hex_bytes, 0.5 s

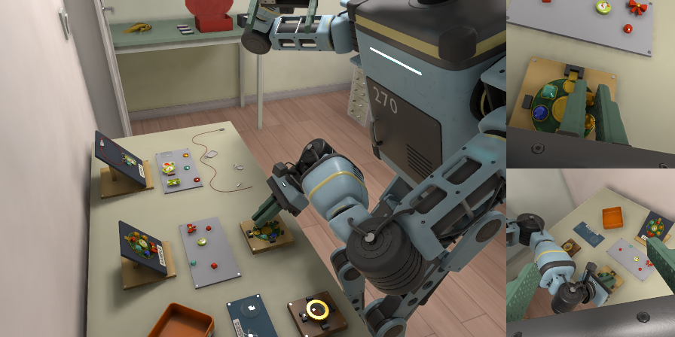R 52 176 785, -21 53 -82, -97 2 26, 110. L 13 593 653, -68 69 -23, -33 -1 94, 11. Camera 1429, 0 56 83, 100 0 0

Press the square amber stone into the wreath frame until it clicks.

8008008008008008000007B7801847800800800FFF
